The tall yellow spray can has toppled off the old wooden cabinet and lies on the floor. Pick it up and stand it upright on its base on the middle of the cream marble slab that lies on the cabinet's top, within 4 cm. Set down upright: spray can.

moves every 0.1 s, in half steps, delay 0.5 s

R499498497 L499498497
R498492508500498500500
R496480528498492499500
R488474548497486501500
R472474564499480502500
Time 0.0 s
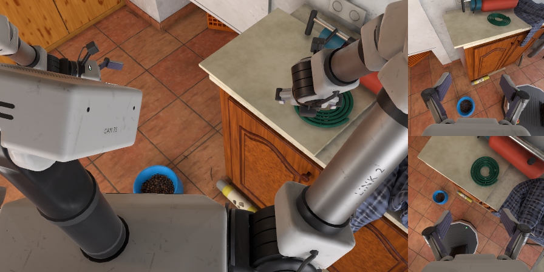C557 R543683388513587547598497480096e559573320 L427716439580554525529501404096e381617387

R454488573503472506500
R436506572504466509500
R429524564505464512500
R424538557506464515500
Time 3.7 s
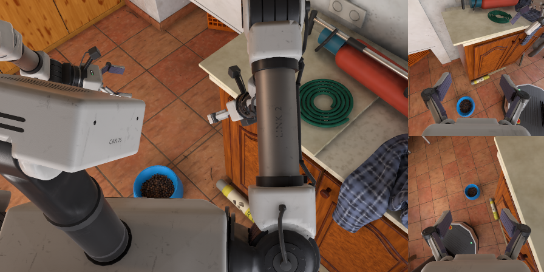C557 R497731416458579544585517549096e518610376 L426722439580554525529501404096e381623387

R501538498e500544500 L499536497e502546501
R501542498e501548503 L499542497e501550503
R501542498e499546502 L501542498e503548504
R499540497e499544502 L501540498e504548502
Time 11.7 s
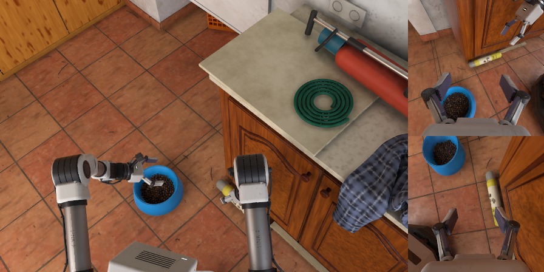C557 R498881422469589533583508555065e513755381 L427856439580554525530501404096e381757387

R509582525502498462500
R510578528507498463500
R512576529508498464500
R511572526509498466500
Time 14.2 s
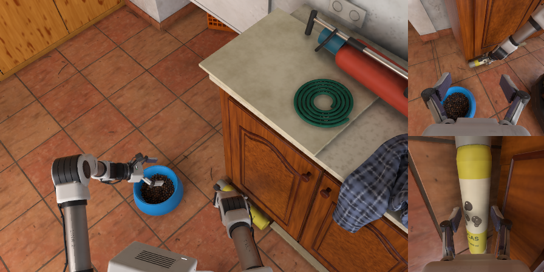C557 R506943440535588531565453560062e499828382 L426856439580554525529501404096e381757387

hold
hold
hold
R500496500
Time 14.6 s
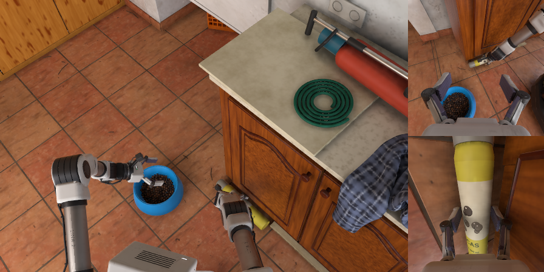C557 R507945441535588532565453560062e501833380 L426856439580554525529501404096e381757387

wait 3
R499498497500500500460
R499498497500500500460
R501498498500500500460
R501498498500500500490
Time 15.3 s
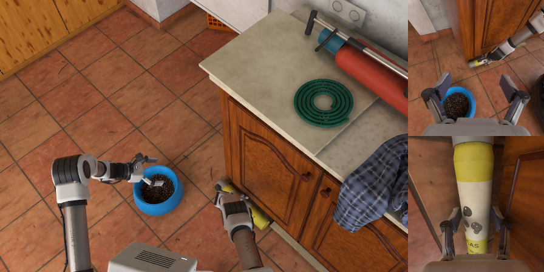C557 R507945441535588532565453560062e501833380 L427856439580554525529501404096e381757387

R499492497500500500490
R495484493500500500490
R490470490
R485456485502502501500
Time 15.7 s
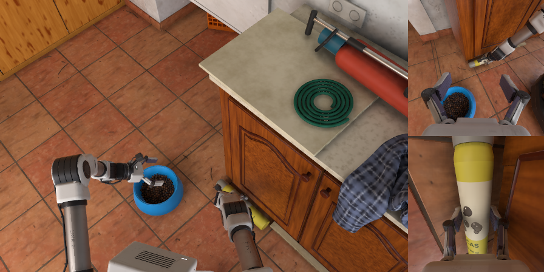C557 R507945441535588532565453560055e501833380 L427856439580554525529501404096e381757387

R484444475500502504500
R483440464494502511500
R488442455490502519500
R498450449488504527500
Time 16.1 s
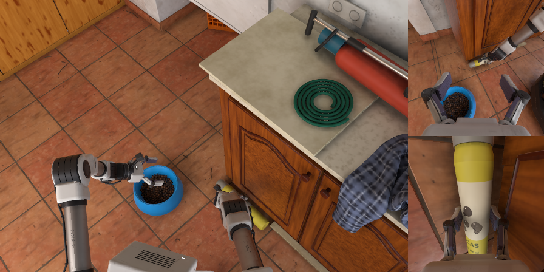C557 R506944440534588532565453560054e500831381 L427856439580554525529501404096e381757387

R506454451487506532500
R509454455487506532500
R508456459490504527500
R506462464491504520500
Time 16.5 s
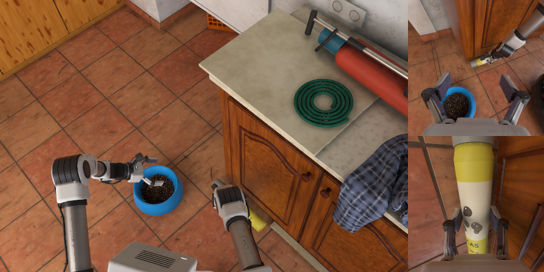C557 R503933435529591530568458560054e497815385 L427856439580554525529501404096e381757387

R504472472494502515500
hold
hold
hold
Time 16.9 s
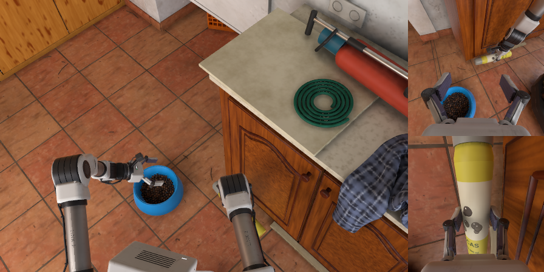C557 R503924426510597522577478561054e500798388 L427856439580554525529501404096e381757387

R500496496
hold
R500492496
R501476485499502506500
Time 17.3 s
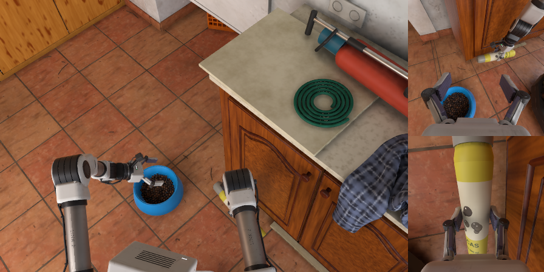C557 R503920422502598519579487560054e504791389 L426856439580554525529501404096e381757387

R503456474497502514500
R502434462495504522500
R502420451494506524500
R503406447495506527500
R504400446496506528500
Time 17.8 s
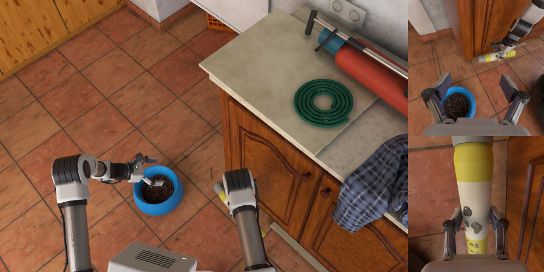C557 R503919422501598519579488560054e504791389 L427856439580554525529501404096e381757387

R502396449497508526500
R500394454501508523500
R498390458502506522500
R496390461504508522500
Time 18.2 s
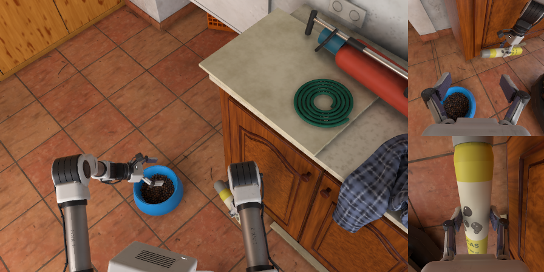C557 R503905415487598516582501558054e508778388 L427856439580554525529501404096e381757387

R492392464505508521500
R489392465507508520500
R486390467507506520500
R484388471507506520500
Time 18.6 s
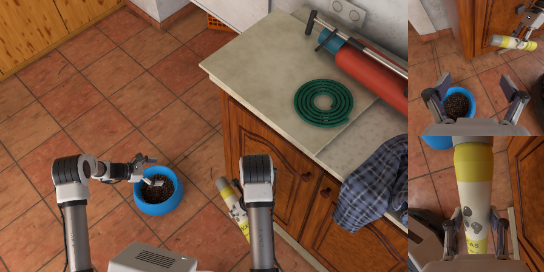C557 R504883406471594518583515553054e516757383 L427856439581554525529501404096e381757387

R481388476510506519500
R482388483513506518500
R482386495515506519500
R482386504515504519500
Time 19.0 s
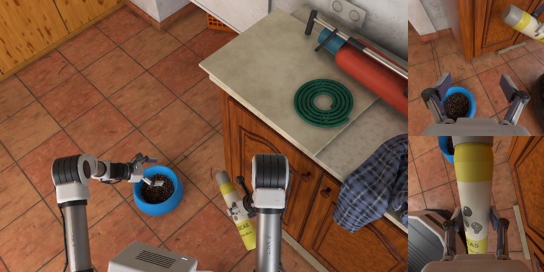C557 R502861399460588524584524549054e524738371 L427856439581554525529501404096e381757387

R481386515515502519500
R481386526516502517500
R481388535516500517500
R481392540514498517500
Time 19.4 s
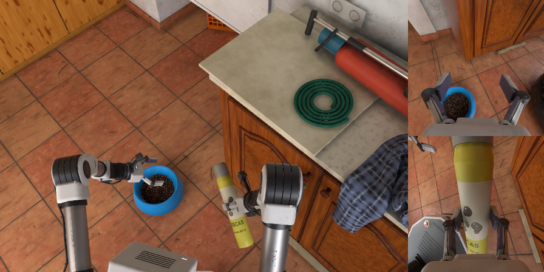C557 R499837395451580533583531547054e528721354 L427856439581554525529501404096e381757387

R481396544512498516500
R480396546511498513500
R479398548511498513500
R480396550510498510500
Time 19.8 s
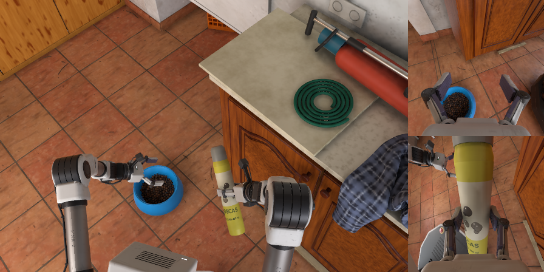C557 R495814399442570542580536549054e529710337 L427856439580554525529501404096e381757387

R481400551509496509500
R483398552509496509500
R491398550511498508500
R498396546511500508500
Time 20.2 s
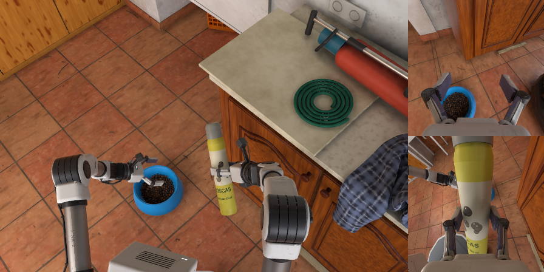C557 R490793409435561546575540553054e526706327 L427856439580554525529501404096e381757387

R506394544510502507500
R511394542511502506500
R520394538513504505500
R526394537513508505500
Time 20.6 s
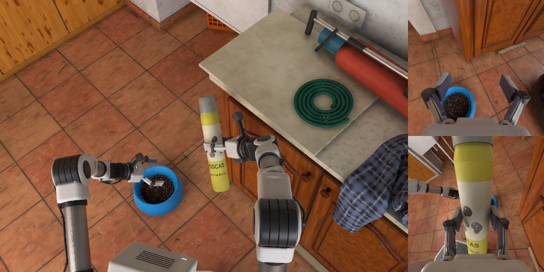C557 R487772420431555547571541557054e522704325 L427856439580554525529501404096e381757387

R532394533514510503500
R533394531517512502500
R537394529517514502500
R539394528518518501500
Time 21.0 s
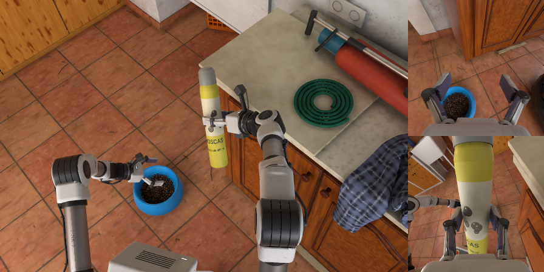C557 R488750429429549551570540559054e523704325 L427856439580554525529501404096e381757387

R545396526521520500500
R548400528523520499500
R561410535526522498500
R571424541527522496500
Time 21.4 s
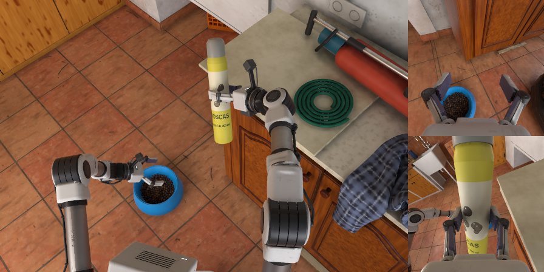C557 R495729437433542561574535557054e526705325 L427856439580554525529501404096e381757387

R583442549526524494500
R591456554526524494500
R594474558526524494500
R597484557526522494500
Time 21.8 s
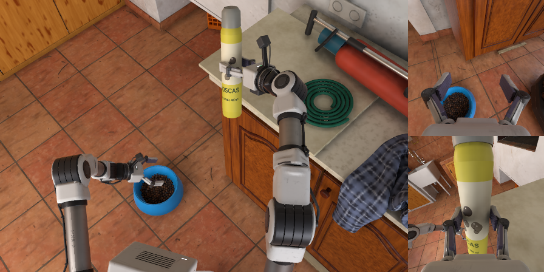C557 R505708443442534574582527551054e529705325 L427856439580554525529501404096e381757387

R599496556524522493500
R599506553523522494500
R591518547521520495500
R578528537518516496500
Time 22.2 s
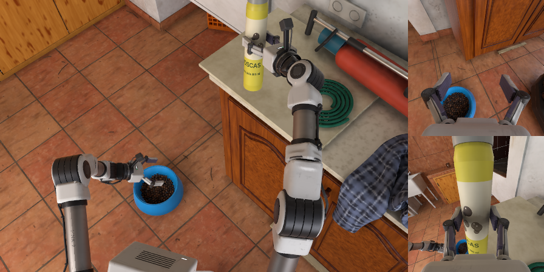C557 R522697454456521587590514541054e534708331 L427856439580554525530501404096e381757387

R553538524514512496500
R530546512506508497500
R508542502
R501534498
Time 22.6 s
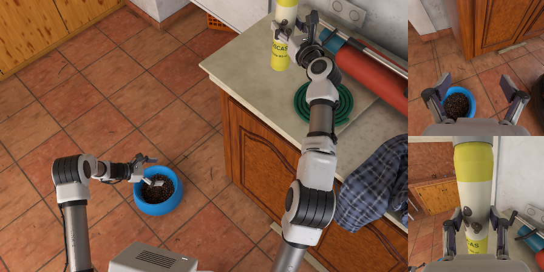C557 R543697465471507595596504529054e542713338 L427856439580554525530501404096e381757387

R499518497500500500500
hold
R496498498
hold
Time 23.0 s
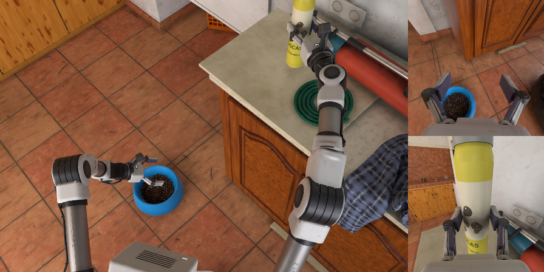C557 R553705470478500597597500522054e547717341 L427856439580554525529501404096e381757387

hold
hold
hold
R498496495
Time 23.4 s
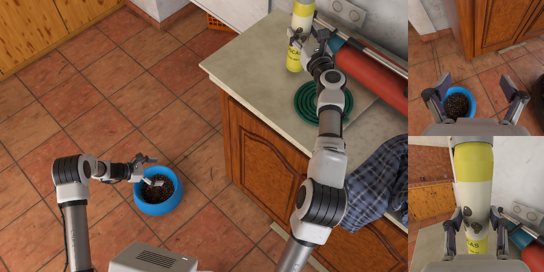C557 R553709470478501598598500522054e549717340 L427856439580554525529501404096e381757387

hold
R497496496502500501500
hold
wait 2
R499498497
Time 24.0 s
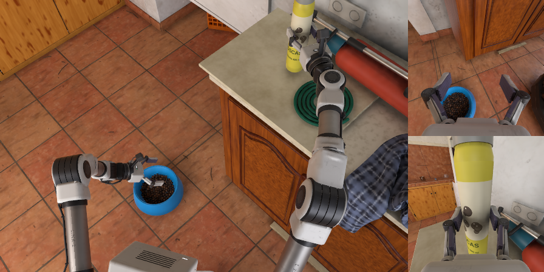C557 R553709470478501597597500522054e548717340 L427856439580554525529501404096e381757387

R499502497
R499504497
R497506496
R497506496
R499506497
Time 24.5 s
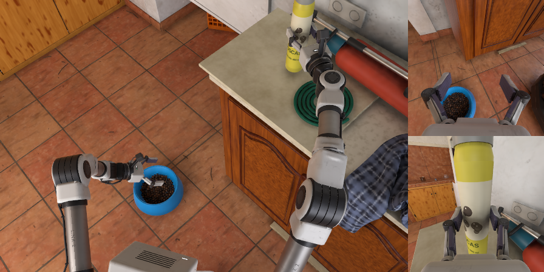C557 R553709470478500597597500522054e548717340 L427856439580554525529501404096e381757387

R499506497
R499506497
R497506496
R497506496
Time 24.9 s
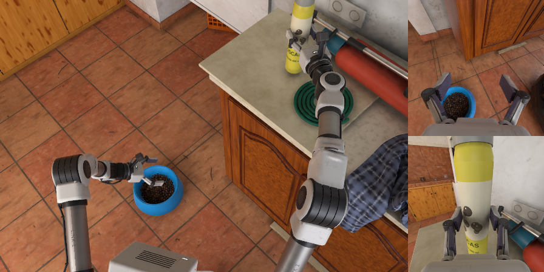C557 R553711470478500598598500522054e549717340 L427856439580554525529501404096e381757387

R499504497
R498504499
R498504499
R499504497
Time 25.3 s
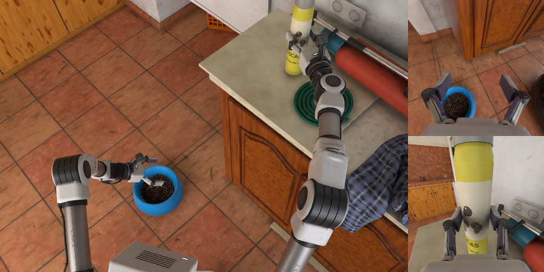C557 R553713470478500598598500522054e549717340 L427856439580554525529501404096e381757387

R499504497
R499504497
R497506496498500499500
R499498497
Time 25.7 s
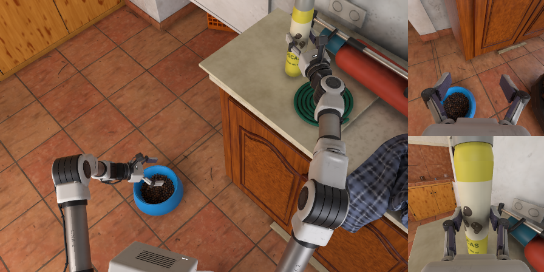C557 R553714470478500597597500522054e549717339 L427856439580554525529501404096e381757387

hold
R499496497500500500500
hold
hold
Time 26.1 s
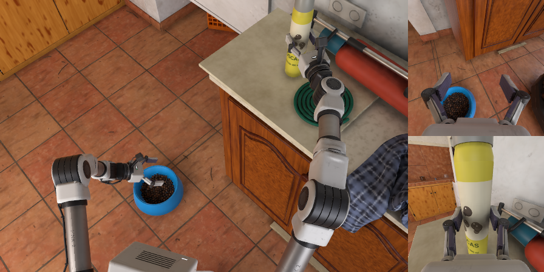C557 R553715470478500597597499522054e550717339 L427856439580554525529501404096e381757387

hold
R499498497500500500540
R499498497500500500540
R499498497500500500540
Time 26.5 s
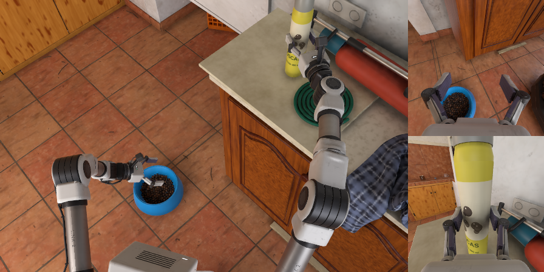C557 R553715470478500597597499522054e550717339 L427856439580554525529501404096e381757387

R498500499500500500526
hold
hold
R501496489
R503496477498500499500
